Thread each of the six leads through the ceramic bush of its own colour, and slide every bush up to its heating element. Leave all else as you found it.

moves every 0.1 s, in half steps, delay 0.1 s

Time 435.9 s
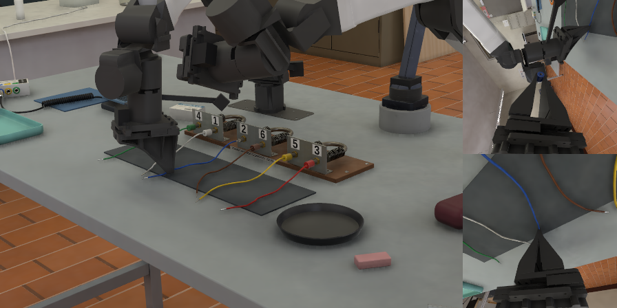C519 R468615560489599496533500405000 L482565536427522565485587453011

R502494502494494509500 L484530509502498498500
R505456505482490517500 L469542520502496500500
R508438510472486525500 L454554534502494502500
R512426513467480532500 L444562544501492504500
R505420503458478538500 L434558556500492508500
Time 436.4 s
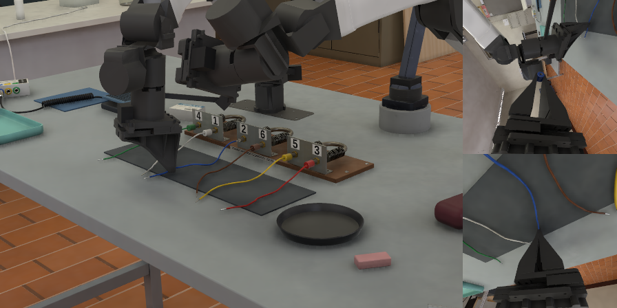C519 R470613563486599493535498406000 L480567538426521564485587454011

R499428494451478541500 L429558557500492510500
R495440495450478543500 L430560555500490510500
R495450497453478541500 L430560551500490510500
R495454495452478543500 L431548549499488514500
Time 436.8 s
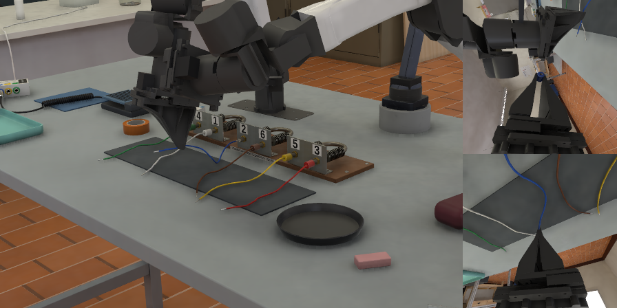C519 R473604567473593473544487411000 L472571548425517563480586453011

R497450493452478543500 L427534548498488518500
R498444491450478543500 L427532548498490518500
R498438489449478543500 L429536551499490516500
R502438488449476541500 L438546555500490512500
